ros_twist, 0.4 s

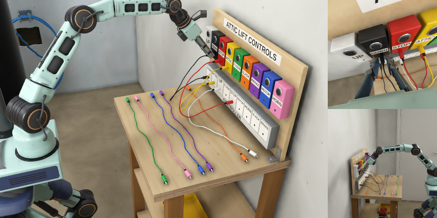R 773 193 216, 62 1 -78, 0 -100 0, 25. Base. Camera 159 -1032 823, 27 79 -55, 95 -32 0

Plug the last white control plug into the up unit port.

twist: {linear: {x: -0.170, y: -0.068, z: 0.012}, angular: {x: -0.01, y: 0.01, z: -0.20}}
gripper: {position: 0.025}
cmd_vel: {linear: {x: 0.000, y: 0.000}, angular: {z: 0.000}}
